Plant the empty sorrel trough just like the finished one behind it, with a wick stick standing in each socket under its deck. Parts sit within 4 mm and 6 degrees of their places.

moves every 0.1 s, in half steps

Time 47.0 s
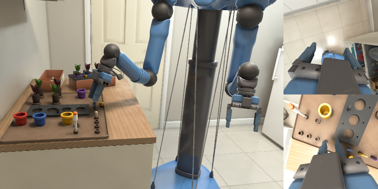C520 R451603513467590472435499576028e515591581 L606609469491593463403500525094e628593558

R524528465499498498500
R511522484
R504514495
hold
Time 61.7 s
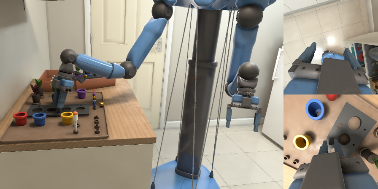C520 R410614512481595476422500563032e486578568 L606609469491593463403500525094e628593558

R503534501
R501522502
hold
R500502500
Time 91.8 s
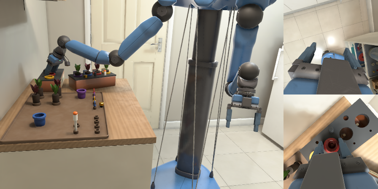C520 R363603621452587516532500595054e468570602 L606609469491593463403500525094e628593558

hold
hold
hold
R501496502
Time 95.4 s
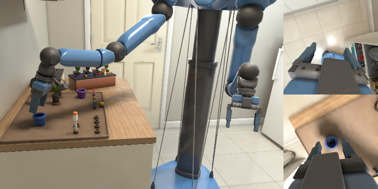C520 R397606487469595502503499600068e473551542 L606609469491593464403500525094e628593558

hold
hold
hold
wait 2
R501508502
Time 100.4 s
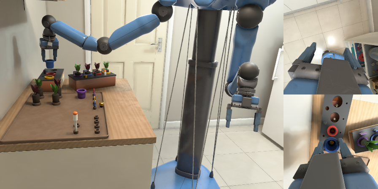C520 R367581613485595526586500550053e452552595 L606609469491593463403500525094e628593558

R479522598500518500500
R479524598500518500500
R481528586501514502500
R484532567501510502500
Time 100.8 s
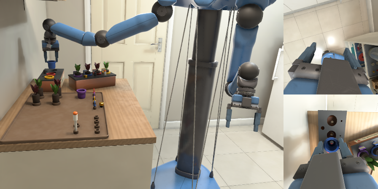C520 R363587632488595528592499540053e448544605 L606609469491593463403500525094e628593558

R490530543501508502500
R496524521
R499514505500502500500
hold
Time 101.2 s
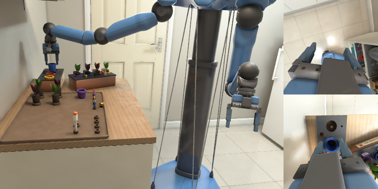C520 R361592638489595529593500536053e447541608 L606609469491593463403500525094e628593558

R500500500
hold
hold
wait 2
R500504500
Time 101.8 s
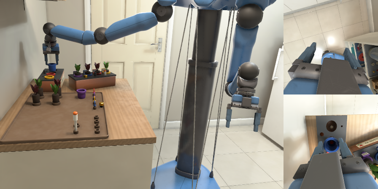C520 R361592638489595528593500536053e447540608 L606609469491593463403500525094e628593558

R497510499
R497522499
R500532500
R500536500
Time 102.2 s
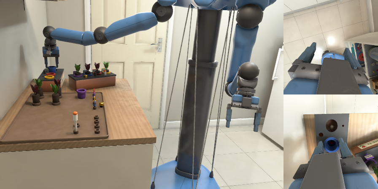C520 R361598638489595529593499536053e446540608 L606609469491593463403500525094e628593558

R500532500
R500524500
R501518502
R501512502
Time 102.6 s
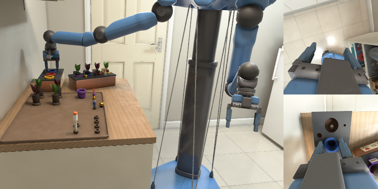C520 R361604638489595529593500536053e446539609 L606609469491593463403500525094e628593558

R500508500
hold
hold
hold
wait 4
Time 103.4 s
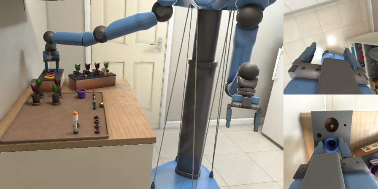C520 R361604638489595528593500536053e446538609 L606609469491593463403500525094e628593558

R503502501
hold
hold
R500502500
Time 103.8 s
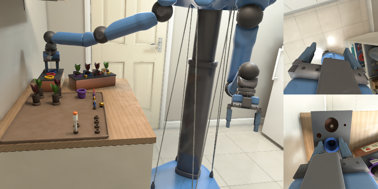C520 R361604638489595528593500536053e446539609 L606609469491593463403500525094e628593558

hold
R500502500500500500515
hold
hold
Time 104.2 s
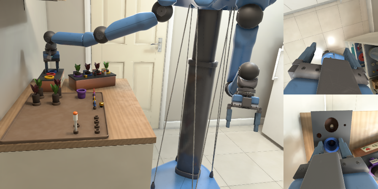C520 R361604638489595528593500536055e446539609 L606609469491593463403500525094e628593558

hold
hold
hold
hold
R500494500
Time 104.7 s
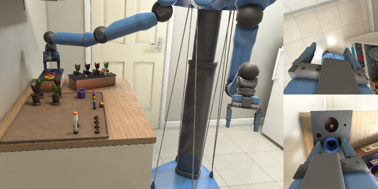C520 R361605638489595528593500536068e446539609 L606609469491593463403500525094e628593558

R500490500
R500486500
R500480500
R502462499
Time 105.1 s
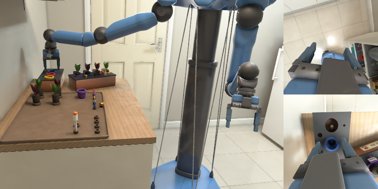C520 R361601638489595528593500536068e446540608 L606609469491593463403500525094e628593558

R503446498502498499500
R514440485503492501500
R530444468503484501500
R548456451503478501500
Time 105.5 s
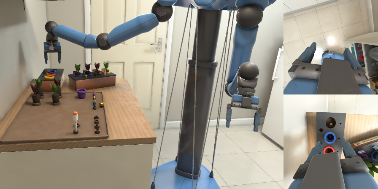C520 R365588633486595529590500544068e450548606 L606609469491593463403500525094e628593558

R558466438505474501500
R564474432505470501500
R565480429505466504500
R562486433506466506500
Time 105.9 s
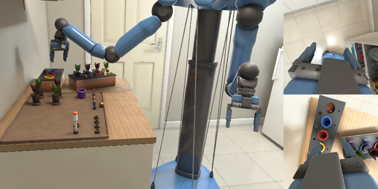C520 R379582619475593528577501564068e462565599 L606609469491593463403500525094e628593558

R558492438507466508500
R556494437506466510500
R556498437506466510500
R559502435505466509500
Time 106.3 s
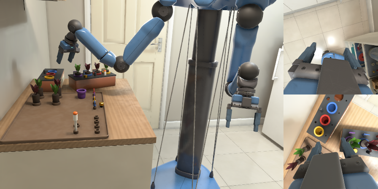C520 R390581607463589525560503580068e476577594 L606609469491593463403500525094e628593558

R560508432504464507500
R562512428505464504500
R564516427504464502500
R567526428503464498500
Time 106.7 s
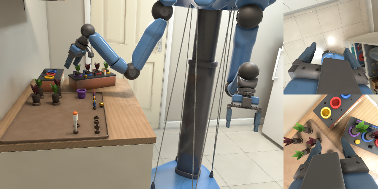C520 R406584590453587516534501594068e491585590 L606609469491593463403500525094e628593558

R567538428502466496500
R559552435501468497500
R549566445502470499500
R534568463500476500500
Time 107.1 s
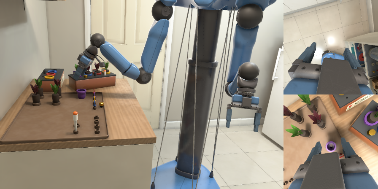C520 R418596577452587506511499599068e508591590 L606609469491593464403500525094e628593558

R518564480499482503500
R508548490499488503500
R502530496500494500500
R499514498500496500500
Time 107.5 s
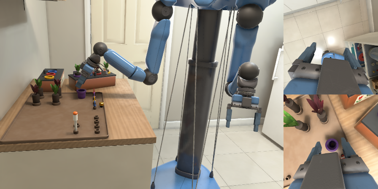C520 R420605575450587502503499600068e517593592 L606609469491593463403500525094e628593558

hold
hold
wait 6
R501506502
R501516502
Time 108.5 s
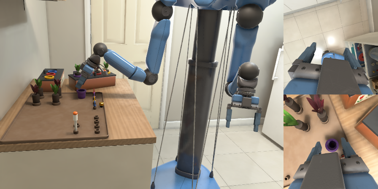C520 R420606575450587502502499600068e517593592 L606609469491593463403500525094e628593558

R500524500498502501500
R500526500
R501522502
R501514502
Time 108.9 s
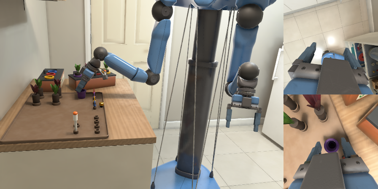C520 R420612575450587501503500600068e520593593 L606609469491593463403500525094e628593558

R500506500
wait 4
R500498500500500500481
hold
hold
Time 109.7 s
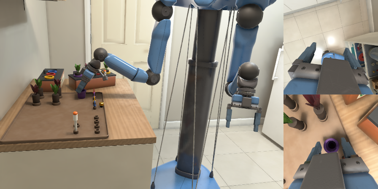C520 R420612575450586501503500600068e520593593 L606609469491593463403500525094e628593558

hold
hold
hold
hold
hold
